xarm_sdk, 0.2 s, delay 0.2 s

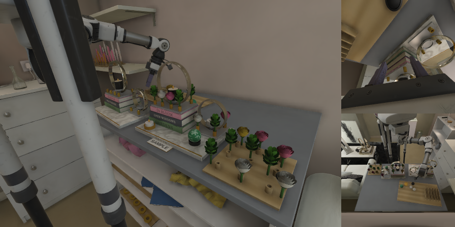R 763 -20 138, -17 42 -89, -93 -36 1, 62. Base. Camera -133 -405 351, 88 26 -39, 25 -96 -7
arm.set_servo_cartesian([762.5, -20.1, 138.2, 179.4, 26.8, -69.3])
arm.set_gripper_position(479)
base.move(0.0, 0.0, 0.0)

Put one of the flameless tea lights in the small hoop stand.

arm.set_servo_cartesian([779.2, -117.5, 98.2, 181.6, 28.9, -94.1])
base.move(0.1, 0.1, 0.0)
